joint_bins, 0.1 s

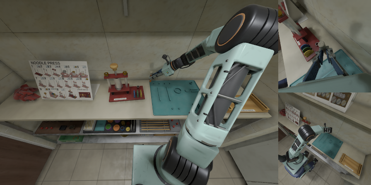R joints 29 33 17 101 46 53 -115, 580 45 137, 25 66 -71, 94 -35 0, 13. Torso joints 283. Base. Camera -2 136 616, 65 1 -76, 2 -100 0

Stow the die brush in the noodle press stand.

122 129 131 129 126 125 128 13 128 128 128 128
